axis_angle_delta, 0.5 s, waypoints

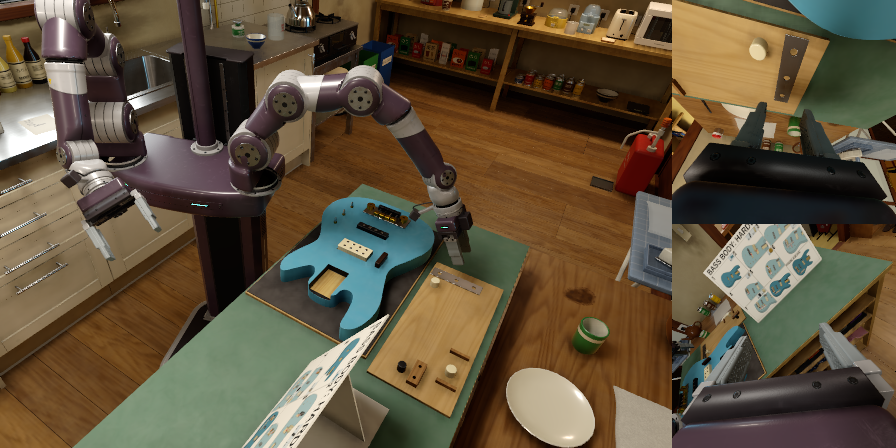R 378 44 1089, 48 72 -49, 64 -68 -37, 94. L 67 739 951, 15 44 -89, -95 32 -1, 48. Base. Camera 965 549 1684, -78 -12 -61, -20 98 6

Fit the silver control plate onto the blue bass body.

right position: 0.0 -0.1 0.0; rotation: -0.10 -0.97 -0.24 0.1
left position: 0.7 1.0 -3.3; rotation: 0.88 -0.27 -0.39 3.8
base: 0.0 0.0 0.0
